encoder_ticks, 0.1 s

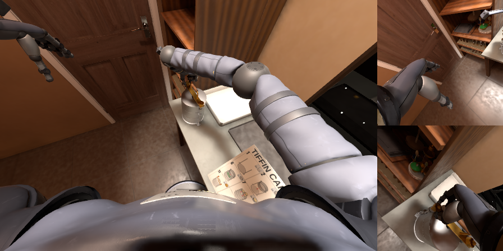R joints 83 -6 -96 48 53 -91 106, 667 1 1009, 0 0 -100, 66 -75 0, 10, tips 14 29 125, 18 63 126, 6 45 69, -10 42 62, -22 41 55. L joints 62 77 -29 112 78 -91 28, 480 401 1242, 0 0 -100, -100 0 0, 96, tips 15 12 123, 21 -106 124, 4 -106 125, -13 -107 122, -28 -104 102. Torso joints 789. Base. Camera 117 0 1484, 51 0 -86, 0 -100 0
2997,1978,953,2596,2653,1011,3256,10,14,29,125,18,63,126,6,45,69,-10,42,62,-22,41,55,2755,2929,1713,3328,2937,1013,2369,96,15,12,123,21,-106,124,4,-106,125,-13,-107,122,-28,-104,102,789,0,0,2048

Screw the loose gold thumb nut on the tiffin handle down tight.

2997,1977,953,2595,2653,1011,3256,0,17,29,125,15,64,126,6,45,69,-10,42,62,-22,41,56,2754,2930,1713,3328,2937,1014,2369,96,15,12,123,21,-106,124,4,-106,125,-13,-107,122,-28,-104,102,789,0,0,2048
